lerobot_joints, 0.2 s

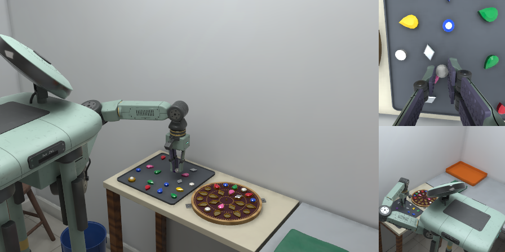R joints -33 104 78 109 73 97 102, 642 -180 61, 0 0 -100, 0 100 0, 18. Torso joints 545. Base. Camera -656 -950 913, 80 44 -41, 49 -87 2
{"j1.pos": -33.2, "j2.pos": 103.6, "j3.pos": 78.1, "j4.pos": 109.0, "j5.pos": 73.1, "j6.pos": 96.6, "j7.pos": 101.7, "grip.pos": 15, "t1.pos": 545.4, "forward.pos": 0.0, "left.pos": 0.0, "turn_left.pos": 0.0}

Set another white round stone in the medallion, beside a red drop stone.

{"j1.pos": -25.5, "j2.pos": 105.1, "j3.pos": 78.9, "j4.pos": 105.2, "j5.pos": 72.4, "j6.pos": 96.4, "j7.pos": 97.7, "grip.pos": 12, "t1.pos": 545.4, "forward.pos": 0.0, "left.pos": 0.0, "turn_left.pos": 0.0}
